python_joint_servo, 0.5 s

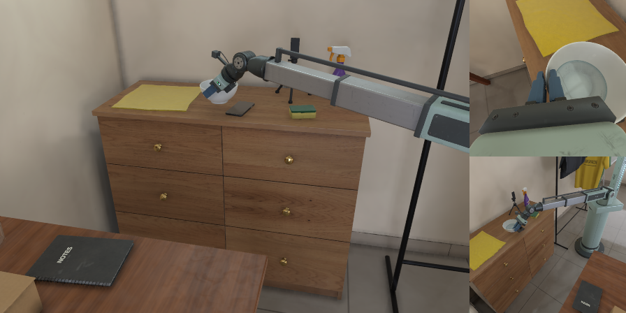R joints 70 96 227 227 3 -46 164, 446 -1044 196, 31 -71 -64, -84 -51 16, 12. Camera 1100 229 663, -46 -76 -46, -85 52 -2
arm.servo_j([1.217, 1.672, 0.227, 0.227, 0.059, -0.796, 2.854])
arm.gripper.move(0.012)

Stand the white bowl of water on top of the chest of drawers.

arm.servo_j([1.302, 1.664, 0.264, 0.264, 0.044, -0.782, 2.857])
arm.gripper.move(0.000)
